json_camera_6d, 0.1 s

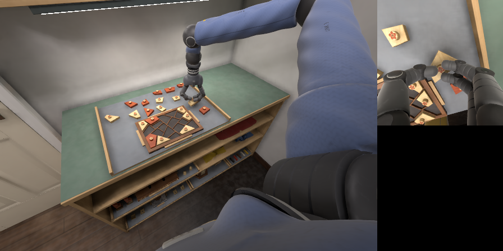R 25 -161 911, 1 68 73, 100 -5 4, 6, tips 0 -16 158, 15 12 160, -15 12 160. Base. Camera 1434, 0 -69 -73
{"arm": {"position": [0.025, -0.161, 0.911], "rotation": [-0.060, -0.729, 0.682, 0.998, -0.047, 0.037], "gripper": 0.006, "thumb": [0.000, -0.016, 0.158], "index": [0.015, 0.012, 0.160], "middle": [-0.015, 0.012, 0.160]}, "base": [0.000, 0.000, 0.000]}

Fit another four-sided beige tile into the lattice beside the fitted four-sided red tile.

{"arm": {"position": [0.026, -0.167, 0.905], "rotation": [-0.059, -0.728, 0.683, 0.998, -0.048, 0.035], "gripper": 0.003, "thumb": [0.000, -0.015, 0.157], "index": [0.015, 0.011, 0.160], "middle": [-0.015, 0.011, 0.160]}, "base": [0.000, 0.000, 0.000]}
